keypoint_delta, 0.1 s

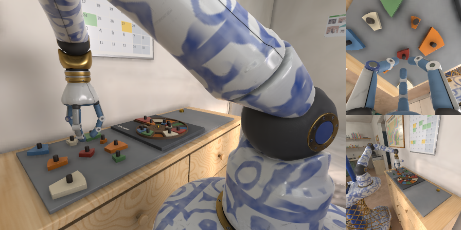R -250 191 470, -1 100 0, 93 1 -36, 23, tips 0 -20 147, 17 10 146, -17 10 147. Base. Camera 266, 0 27 96, 100 -2 0

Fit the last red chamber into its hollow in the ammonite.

R500505500504501498496500502t500501500i500500500m500500500 B500500500
